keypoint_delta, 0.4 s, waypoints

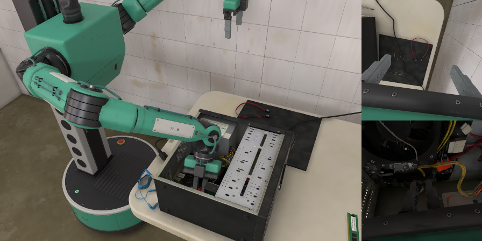R 4 856 608, -16 87 -47, 95 0 -32, 14. L 165 529 1119, 0 100 0, 46 0 89, 110. Camera 915, -4 66 75, 100 7 0

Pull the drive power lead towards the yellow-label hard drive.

R500535500500500500500499500 L500500500499500501499500501
